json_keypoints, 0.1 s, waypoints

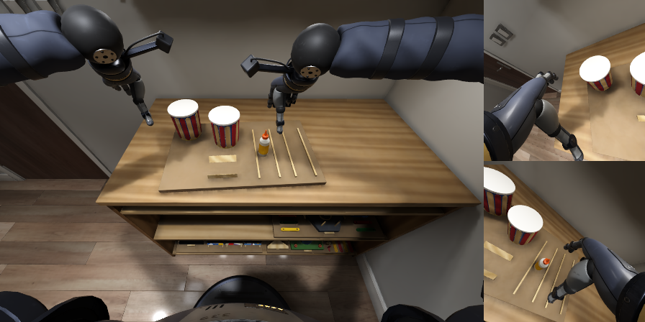R 547 -85 221, 0 0 -100, 100 8 0, 96, tips 15 -12 123, 24 105 125, 6 106 125, -10 40 66, -22 39 60. L 540 271 241, 0 0 -100, -87 -49 0, 96, tips 15 36 106, 21 -130 107, 4 -130 108, -13 -131 104, -31 -125 83. Base. Head 1 50. Camera 127 2 521, 64 1 -77, 2 -100 0
{"right": {"points": [547.1, -84.4, 341.1, 489.5, -89.5, 221.1, 605.1, -80.4, 221.2], "thumb": [15.1, -12.0, 123.1], "index": [23.5, 105.0, 124.6], "middle": [6.4, 106.4, 125.1], "ring": [-9.7, 39.9, 65.8], "little": [-21.6, 39.2, 59.6]}, "left": {"points": [540.0, 271.5, 360.6, 489.1, 242.7, 240.8, 589.9, 300.0, 240.4], "thumb": [15.4, 36.2, 106.5], "index": [21.2, -130.1, 107.2], "middle": [3.9, -130.2, 108.3], "ring": [-12.5, -130.9, 104.4], "little": [-30.8, -124.8, 83.3]}, "base": [0.0, 0.0, 0.000], "head": [0.022, 0.873]}

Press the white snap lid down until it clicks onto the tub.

{"done": true}
